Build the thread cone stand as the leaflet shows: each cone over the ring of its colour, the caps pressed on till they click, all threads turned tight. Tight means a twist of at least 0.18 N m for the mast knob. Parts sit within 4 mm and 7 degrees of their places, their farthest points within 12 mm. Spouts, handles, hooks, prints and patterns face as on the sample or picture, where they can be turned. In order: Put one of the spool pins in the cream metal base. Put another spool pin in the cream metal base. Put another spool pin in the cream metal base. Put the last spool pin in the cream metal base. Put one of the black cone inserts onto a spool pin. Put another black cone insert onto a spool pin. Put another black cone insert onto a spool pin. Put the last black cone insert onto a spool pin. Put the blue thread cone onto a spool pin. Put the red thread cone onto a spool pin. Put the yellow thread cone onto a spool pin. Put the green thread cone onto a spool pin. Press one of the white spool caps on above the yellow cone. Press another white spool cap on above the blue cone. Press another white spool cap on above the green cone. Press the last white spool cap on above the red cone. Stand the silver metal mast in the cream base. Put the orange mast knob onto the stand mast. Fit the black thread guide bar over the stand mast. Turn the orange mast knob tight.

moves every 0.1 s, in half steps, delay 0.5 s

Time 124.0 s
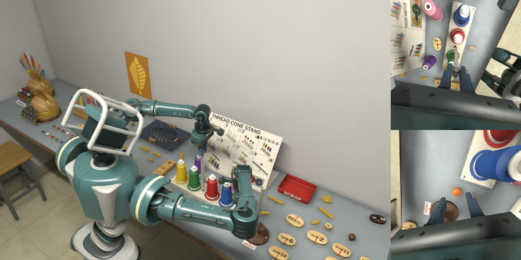C536 R541784492497600500500500600044e535714418 L504737534500600501441501419017e430684546

L500502500
L501512499
L504520499
L504520499
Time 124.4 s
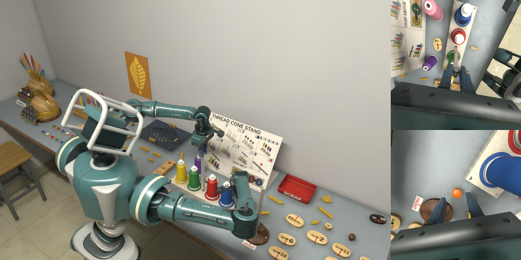C536 R542789492500600500487500599044e535714419 L504737535501600501441501419017e430684547

L503516500
L500516500
L499516499
hold
L500508500
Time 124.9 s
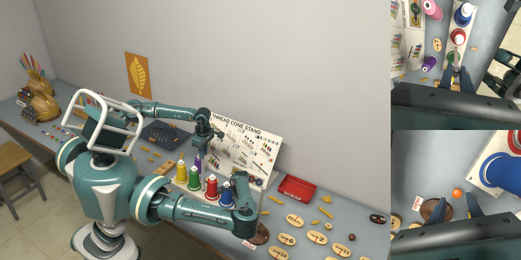C536 R542788492500600500487500599044e535714419 L505740535501600501441501419017e431686547

hold
hold
R504524501 L500518500
R507546504 L500528500
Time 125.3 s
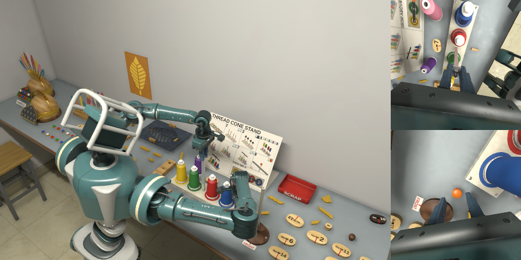C536 R542788492500600500487500599044e535714419 L505743535501600501441501419017e431686547

R507554504e504500518 L499534501
R503546503 L499534501
R501526501 L499526501
L500522500499500501500
R501502501
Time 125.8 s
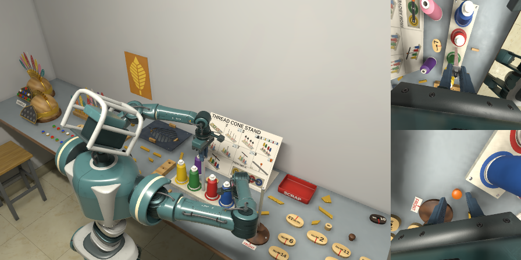C536 R542793492500600500487500599044e536715420 L505744535501600501441501419017e431687548

R501502501500500500460
R501500501500500500460
R501500501500500500461
hold
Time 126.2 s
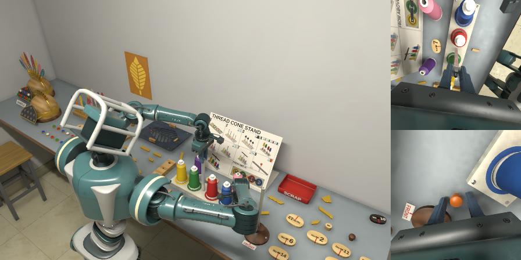C536 R542799492500600500487500599044e536715423 L504746535501600501442501419017e431688549

hold
hold
hold
hold
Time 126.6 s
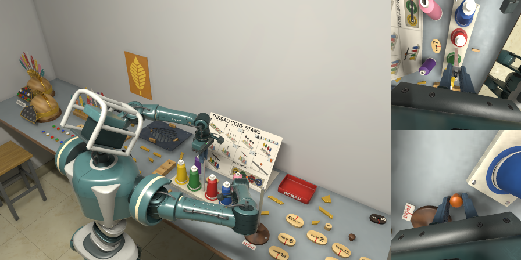C536 R542799492501600500487500599026e536715423 L504746535501600500442501419017e431688549

hold
hold
R504502501
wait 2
R501502501
hold
R501498501 L500520497499500501510
R501476501 L500512497499500501506
R501450504 L500502497499500501511
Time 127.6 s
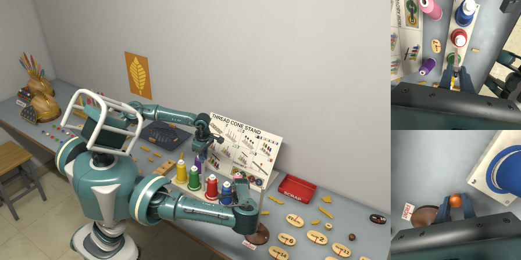C536 R543799492501600500487500599025e536715423 L504746535501600500442501419017e431688549

R496426516 L500488500
R492412534500502500500 L499488499501500499511
R499410561 L501478501
R511414583 L500462503
R518418596500502500500e512458590 L499456501
R521424602500504500500e505456598 L492464506499500501506
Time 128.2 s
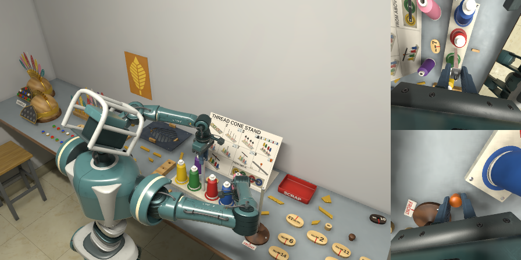C536 R543792493501600500487500599025e536714421 L505747535501600500442500419028e431688549

R525428606 L476482516
R525434609501502499500 L461500526500500500500
R522440609501502499500 L455510529e458478543
R521450602 L461512526
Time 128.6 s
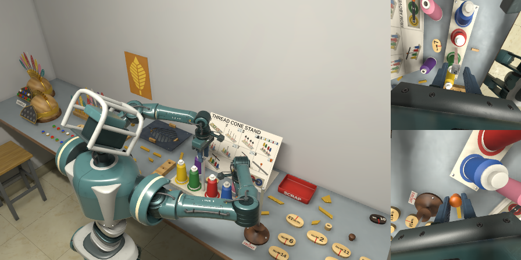C536 R543773507500600500488500599025e538707435 L504741535501600500442501419035e430685548

R518464582 L478506514
R512478559501502499500 L493504504
R507490530
R504496510
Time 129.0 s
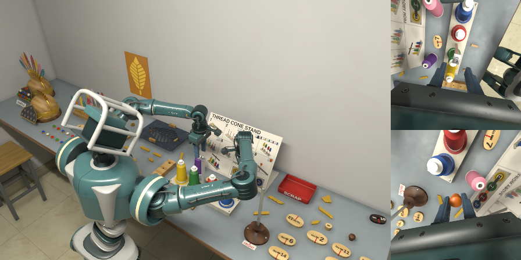C536 R548758530500600500490500600025e537700458 L499738539501600500442501419041e424682554

hold
L500500500
hold
B500502498
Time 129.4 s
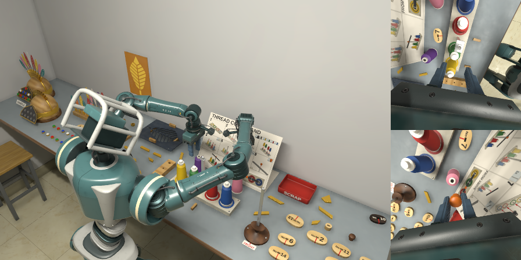C536 R551751546500600500491500600025e532698473 L494739541501600500442501419041e421681557

B499505496
B497508493
B496511490
B495514487
B494517484
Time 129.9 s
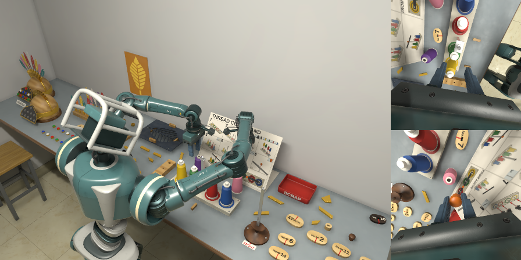C536 R551751546500600501492499600025e532698473 L494739541501600500442501419041e421681557

B494520481
B493522479
B492525476
B491528474
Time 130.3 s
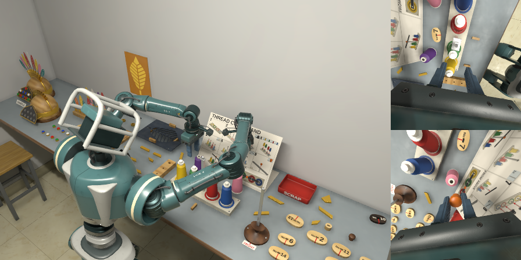C536 R549751543500600501495499600025e527698470 L492739540501600500439501421041e419681558

B490530472
B490532470
B489534468
B489535467
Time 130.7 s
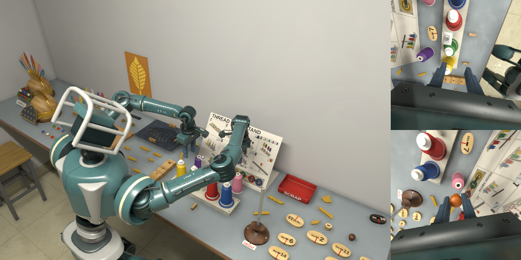C536 R544751538500600501501499600025e518698466 L487739538501600500435500424041e415681560

B489536466
B488538465
B488539463
B488540462
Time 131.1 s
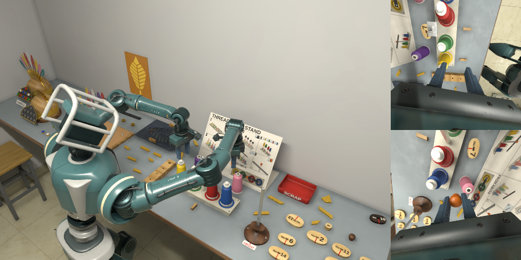C536 R536751530500600501510499600025e504698461 L479739535501600500428501431041e410681563

B488541462
B487541462
B487541462
B487540463
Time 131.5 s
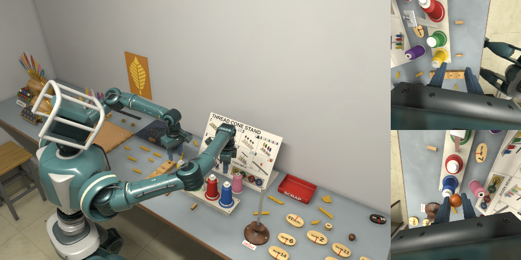C536 R526751522501600501520499598025e487698456 L470739533501600500421501439041e404681568

B488539464
B488538464
B489537465
L500500500 B489536466
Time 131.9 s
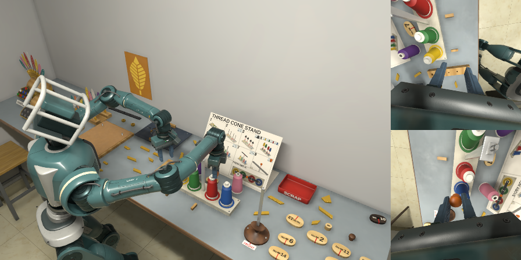C536 R514751514501600500531499595025e467698454 L460739532501600500415501448041e398681574

B489535467
B489533469
B490531471
B491528474
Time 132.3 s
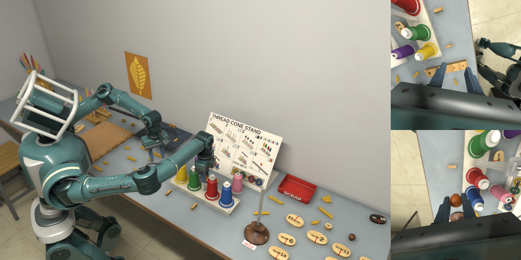C536 R502751508501600500541499591025e449698453 L450739531501600500409501458041e393681581

B492526476
B492524478
B493521480
B494518483
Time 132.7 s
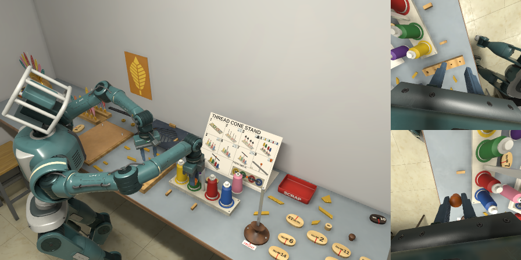C536 R491751504501600500550499587025e433698454 L441739532501600500406501466041e390681587

B495515486
B496512489
B497509491
B498506494
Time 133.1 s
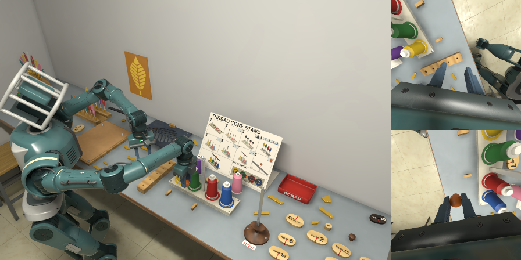C536 R483751502501600500555499583025e422698456 L435739533501600500404501473041e387681591

hold
hold
hold
hold
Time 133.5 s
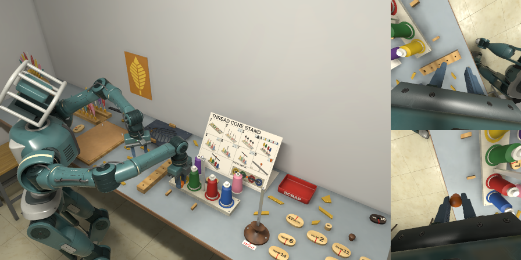C536 R478751501501600500558499581025e416698457 L432739534501600499403501476041e386681593

hold
E505500
E526500
E557500
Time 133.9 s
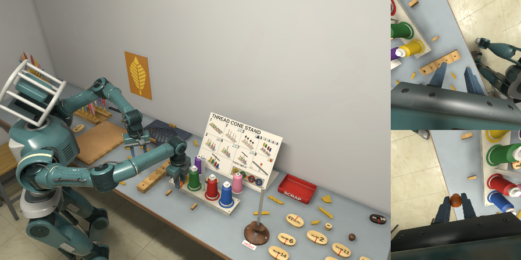C536 R478751501501600500559499581025e416698458 L432739534501600500403501477041e386681594

E590500
E612500
E617500
E603500
E572500
